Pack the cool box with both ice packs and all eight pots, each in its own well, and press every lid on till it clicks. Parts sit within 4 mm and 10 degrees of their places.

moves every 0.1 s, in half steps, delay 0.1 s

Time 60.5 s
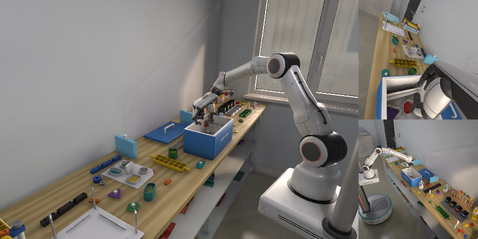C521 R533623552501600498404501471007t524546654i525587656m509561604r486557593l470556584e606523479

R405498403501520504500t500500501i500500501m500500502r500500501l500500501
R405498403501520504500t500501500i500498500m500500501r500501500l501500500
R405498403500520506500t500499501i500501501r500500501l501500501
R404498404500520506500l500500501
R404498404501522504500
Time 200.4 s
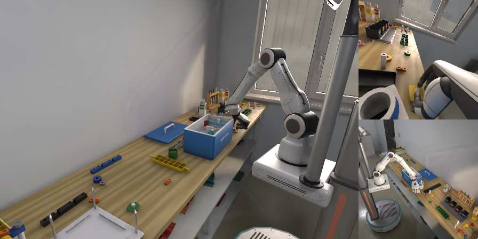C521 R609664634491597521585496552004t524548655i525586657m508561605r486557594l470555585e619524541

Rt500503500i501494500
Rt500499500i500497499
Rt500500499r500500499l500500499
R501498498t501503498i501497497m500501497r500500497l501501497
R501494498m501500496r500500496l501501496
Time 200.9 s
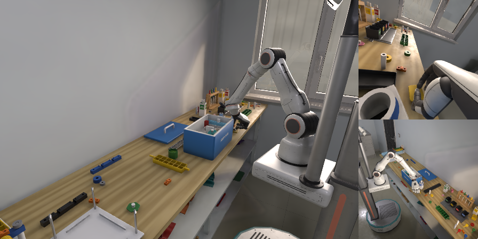C521 R609664634491597521585497552001t524550655i525582657m508561605r486557594l470555585e619524541

R501488498t501504499i501496499m500500495r500500496l501501496
R501482498m500500495r500500496l500500496
R502478499t500503499i500497499m500500496r500501496l500501497
R502484499t500505498i500496498m500500496r500501496l500501497
Rt500506498i500495498m500500496r500501496l501501497
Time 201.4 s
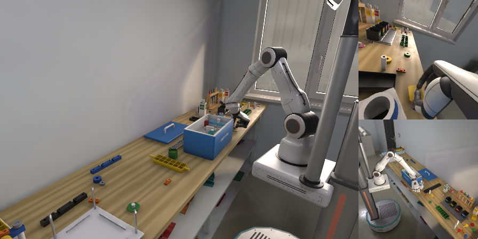C521 R609661635491597521585496552000t525552654i526580656m509562597r486558586l470557578e620522538

Rm500500496r500501496l501501497
Rt501506497m500501496r499501497l500501497
R501494498t501506497i501494497m500501497r499501497l500501497
R501470498500498500500m500501497r499502498
R501440498
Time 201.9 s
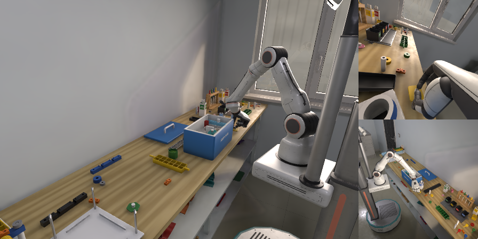C521 R609660634491597521585497553000t524552655i526580657m509563591r486559581l469559573e621521537

R498408499500496500500m500501499r500502498l500501499
R493386504500492500500
R475376514500490500500
R456382523500488500500
R431402537498488499500
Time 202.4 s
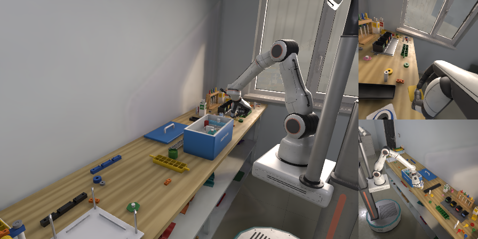C521 R605633637490597521582496558000t524552655i526580657m509564589r486561579l469560572e627512524

R412424548498488499500
R399452555500488500500
R397474556502490501500
R412490546502492501500
R436496534501494502500
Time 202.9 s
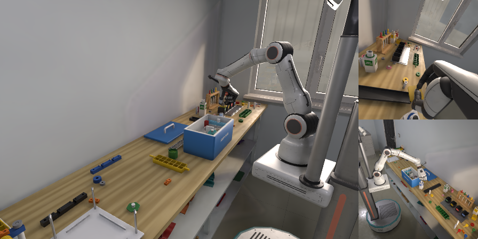C521 R581618650489598519575496566000t524552655i526580657m509564589r486561579l469560572e617519532

R468498518
hold
hold
R502498499
hold
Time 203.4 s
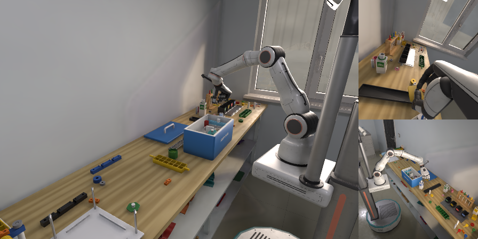C521 R574618654487597519574496567000t524552655i526580657m509564589r486561579l469560572e615521534

B501497500
B502491500
B503485500
B505479500
B506473501
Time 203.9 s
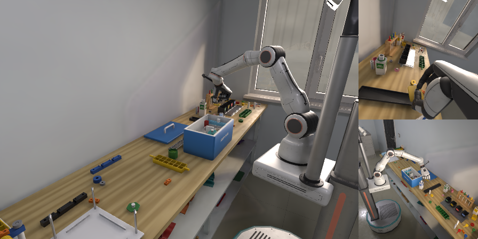C521 R577618657487597520574496567000t524552655i526580657m509564589r486561579l469560572e618521539

B508467501
B509462501
B510457501
B510451501
B511447501
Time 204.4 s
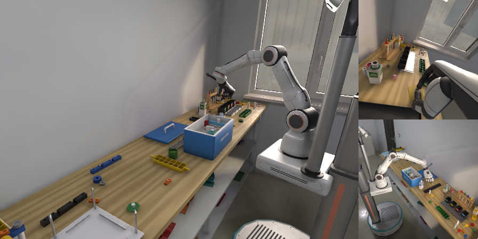C521 R587618675487597519574496567000t524552655i526580657m509564589r486561579l469560572e630521558

B513443501
B514441501
B514437501
B515433501
B516431501
